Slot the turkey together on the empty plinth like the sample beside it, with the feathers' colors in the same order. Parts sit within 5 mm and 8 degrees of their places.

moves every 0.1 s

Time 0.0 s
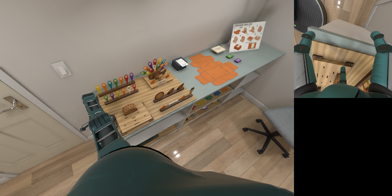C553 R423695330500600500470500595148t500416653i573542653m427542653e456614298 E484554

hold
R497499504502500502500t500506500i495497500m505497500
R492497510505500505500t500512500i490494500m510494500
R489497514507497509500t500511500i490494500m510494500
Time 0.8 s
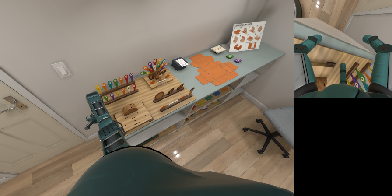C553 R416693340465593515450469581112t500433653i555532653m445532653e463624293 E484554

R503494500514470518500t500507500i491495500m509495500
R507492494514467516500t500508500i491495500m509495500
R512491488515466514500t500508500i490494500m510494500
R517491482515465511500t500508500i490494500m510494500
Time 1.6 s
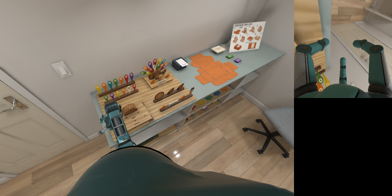C553 R432684324434574490428433484064t500452653i532518653m468518653e485644270 E484554

R539492466515464498500t500512500i489493500m511493500
R543492465515465495500t500513500i489493500m511493500
R545492465515466493500t500513499i488493499m512493499
R543492469513469492500t500513499i494497499m506497499
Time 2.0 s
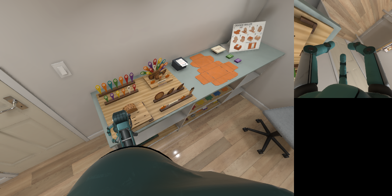C553 R449681310446581478441445441037t500466653i520512653m480512653e493648255 E484554

R538493474511474491500t500513500i495497500m505497500
R531494480508480492500t500512500
R523495486506485493500t500503498i493496497m507496497
R514497492503491496500t500512494i481489489m519489489
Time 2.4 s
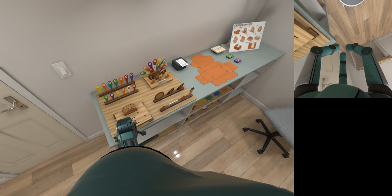C553 R465678301465590476460462417017t500480651i513507651m487507651e498649245 E484554

R506499497501496498500t500502499i497498498m503498498
Rt500510498i492495496m508495496
Rt500512495i486492491m513492491
Rt500495503i507504504m493504504
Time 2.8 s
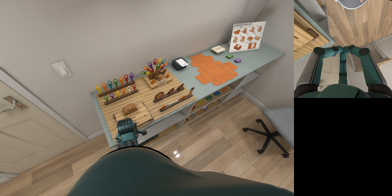C553 R466678300466591475461462416000t500490648i506503648m494503648e498649244 E484554

Rt500493504 B500500497
Rt500493504 B500500490
B500500480
B500500470
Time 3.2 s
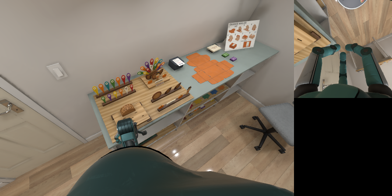C553 R466678300466591475461462416016t500483652i514508652m486508652e498649244 E484554

B500500460
B500500452
B500500444
B500500437
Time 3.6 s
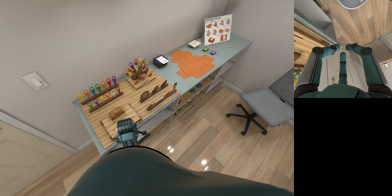C553 R466678300466591475461462416017t500483653i514508652m486508652e498649244 E484554

R501500500 B500500432
B500500428
B500500424
B500500422
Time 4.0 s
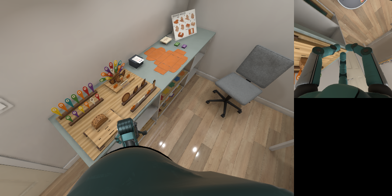C553 R466678300466591475461462416017t500483653i514508652m486508652e497649244 E484554

B500500420
B500500420
B500500422
B500500426
